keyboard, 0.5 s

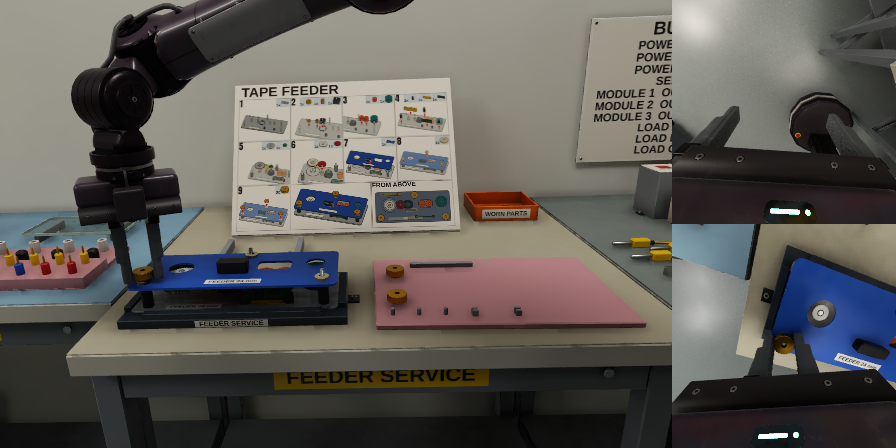R -250 241 576, 0 100 0, 93 0 37, 24. L -430 150 268, 0 100 0, 65 0 76, 110. Base. Camera 307, -1 31 95, 100 4 0

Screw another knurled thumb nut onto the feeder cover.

R> d1 r7 q1 z12
